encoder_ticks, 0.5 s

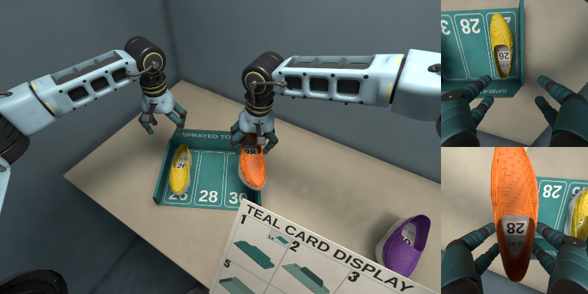R joints 104 11 -115 79 -72 72 144, 501 -21 183, 0 -1 -100, -15 99 -1, 55, tips 19 -34 130, 19 37 131, -19 32 131, -19 -28 131. L joints 77 45 -78 86 -100 92 132, 532 234 181, 0 0 -100, -3 100 0, 68, tips 19 42 130, 19 -42 131, -19 -42 131, -19 42 131. Torso joints 811. Base. Head 9 52. Camera 128 8 644, 61 9 -79, 15 -99 0
3227,2171,743,2948,1226,2865,3684,55,19,-34,130,19,37,131,-19,32,131,-19,-28,131,2919,2562,1164,3031,915,3094,3547,68,19,42,130,19,-42,131,-19,-42,131,-19,42,131,811,0,0,2048,2147,2640

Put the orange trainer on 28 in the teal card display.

3232,2187,741,2969,1223,2861,3688,40,19,-13,125,19,2,121,-19,-1,119,-19,4,118,2922,2560,1164,3043,913,3098,3560,68,19,42,130,19,-43,131,-19,-42,131,-19,43,131,811,34,84,2003,2147,2640
